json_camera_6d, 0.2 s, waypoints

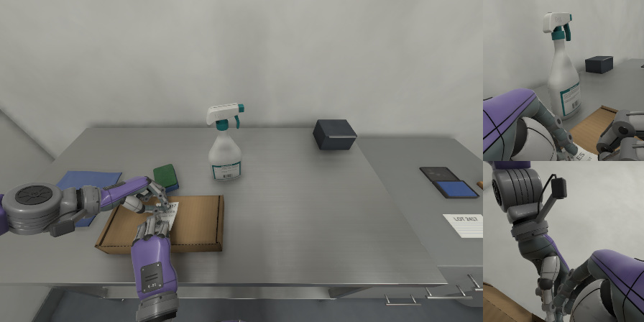R -195 159 411, -24 -23 94, -15 -95 -27, 18, tips 15 30 124, 24 63 125, 6 64 125, -10 40 65. L -202 118 463, 52 61 60, -44 79 -42, 0, tips 15 -41 123, 24 -50 125, 5 -49 124, -10 -41 61. Base. Head 0 47. Camera 498, 0 -68 -73
{"right": {"position": [-0.195, 0.159, 0.411], "rotation": [-0.959, 0.207, -0.191, -0.151, -0.951, -0.271], "gripper": 0.018, "thumb": [0.015, 0.030, 0.124], "index": [0.024, 0.063, 0.125], "middle": [0.006, 0.064, 0.125], "ring": [-0.010, 0.040, 0.065]}, "left": {"position": [-0.202, 0.118, 0.463], "rotation": [0.733, 0.040, -0.679, -0.436, 0.794, -0.424], "gripper": 0.000, "thumb": [0.015, -0.041, 0.123], "index": [0.024, -0.050, 0.125], "middle": [0.005, -0.049, 0.124], "ring": [-0.010, -0.041, 0.061]}, "base": [0.000, 0.000, 0.000], "head": [0.001, 0.819]}

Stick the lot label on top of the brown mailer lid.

{"right": {"position": [-0.191, 0.170, 0.401], "rotation": [-0.959, 0.207, -0.191, -0.152, -0.951, -0.270], "gripper": 0.018, "thumb": [0.015, 0.031, 0.124], "index": [0.024, 0.063, 0.125], "middle": [0.006, 0.064, 0.125], "ring": [-0.010, 0.040, 0.065]}, "left": {"position": [-0.204, 0.121, 0.465], "rotation": [0.734, 0.037, -0.678, -0.435, 0.792, -0.428], "gripper": 0.000, "thumb": [0.015, -0.044, 0.123], "index": [0.023, -0.049, 0.125], "middle": [0.005, -0.050, 0.125], "ring": [-0.010, -0.041, 0.060]}, "base": [0.000, 0.000, 0.000], "head": [0.002, 0.819]}
